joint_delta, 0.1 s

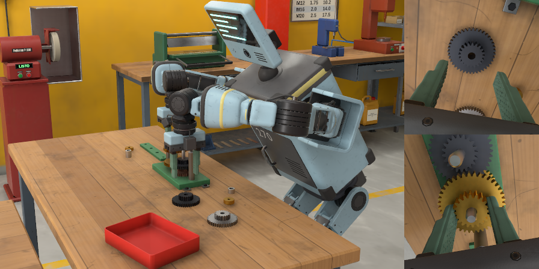R joints 137 18 -88 96 -75 94 -11, 478 -29 112, 0 0 -100, 100 0 0, 38. L joints 139 38 -98 91 -76 93 -38, 555 209 95, 0 0 -100, -100 1 0, 58. Torso joints 331. Base. Camera 1207 1626 643, -43 -86 -27, -89 45 0

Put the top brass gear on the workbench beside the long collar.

R542493515472537528487490 L549486502468538537486500 T497
